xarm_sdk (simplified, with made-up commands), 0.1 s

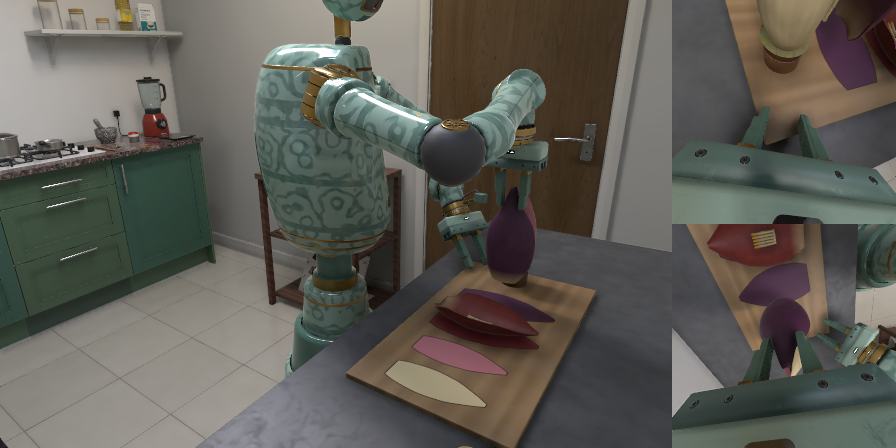R 399 -213 225, 4 4 -100, -84 54 -1, 34. L 365 -70 27, 34 -55 -76, -85 -53 0, 40. Base. Camera 177 -1156 512, -14 93 -34, 99 13 -4
right.set_servo_cartesian([399.1, -212.9, 225.3, -179.4, 3.3, -122.7])
right.set_gripper_position(259)
left.set_servo_cartesian([365.2, -70.4, 26.8, 179.9, -40.6, -58.1])
left.set_gripper_position(308)
base.move(0.0, 0.0, 0.0)

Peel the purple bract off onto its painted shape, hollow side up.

right.set_servo_cartesian([382.7, -224.4, 228.9, -179.5, 5.8, -115.7])
right.set_gripper_position(243)
left.set_servo_cartesian([364.8, -70.5, 22.5, 179.4, -40.1, -57.7])
